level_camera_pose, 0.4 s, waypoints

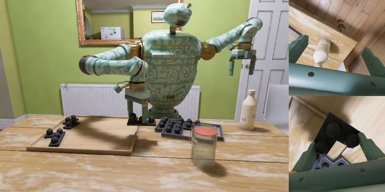R -31 283 723, 0 100 0, -67 0 74, 82. L 517 125 961, 0 100 0, 98 0 20, 110. Base. Camera 1040, 0 25 97, 100 0 0
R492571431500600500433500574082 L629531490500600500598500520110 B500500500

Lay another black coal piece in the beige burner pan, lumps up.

R533571434500600500448500585072
